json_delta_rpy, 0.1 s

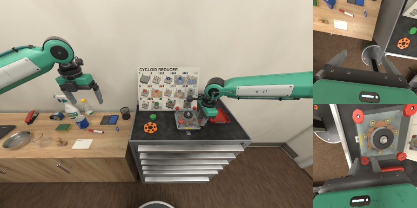R 515 -249 91, 0 1 -100, 100 5 0, 36. L 510 305 237, 0 0 -100, 0 -100 0, 110. Base. Camera 140 -1 528, 76 -1 -65, -1 -100 0

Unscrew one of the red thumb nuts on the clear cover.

{"right": {"position": {"x": 0.3, "y": 0.4, "z": -0.4}, "rotation": {"roll": 0.0, "pitch": -0.2, "yaw": -2.8}, "grip": 0.11}}
